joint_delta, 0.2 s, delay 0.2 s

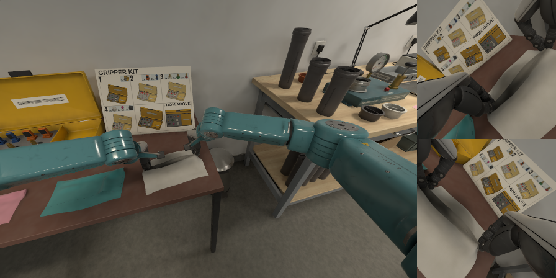R joints 84 27 -84 88 47 -64 53, 609 -82 46, 0 0 -100, 97 25 0, 0, tips 13 42 124, 22 50 125, 5 51 125. L joints 96 28 -102 98 47 -69 85, 580 102 47, 0 0 -100, -100 -4 0, 0, tips 15 -40 125, 21 -50 126, 5 -48 124. Torso joints 256. Base. Head -14 41. Camera 170 -21 498, 73 -19 -66, -25 -97 0

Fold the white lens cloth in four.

R506499505501508492498500t506535481i496475487m500488493 L505501505502508495495500t505462479i497526487m500509495 E499500
